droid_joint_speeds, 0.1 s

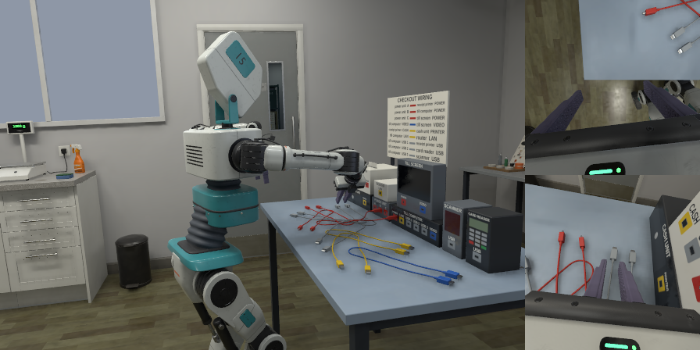R joints 83 21 -95 62 -63 43 -44, 642 16 51, 25 66 -71, 94 -34 1, 25. L joints 120 73 -108 122 -80 90 36, 388 315 147, 10 -2 -99, -21 -98 0, 128. Torso joints 322. Base. Camera -503 -1241 444, 49 86 -15, 86 -50 -5

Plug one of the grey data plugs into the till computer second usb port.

[-0.05, -0.24, 0.03, -0.30, 0.02, 0.03, -0.06, 0.81, -0.01, 0.00, 0.00, -0.01, 0.00, 0.00, -0.01, 0.00, 0.000, 0.000, 0.000, 0.00]
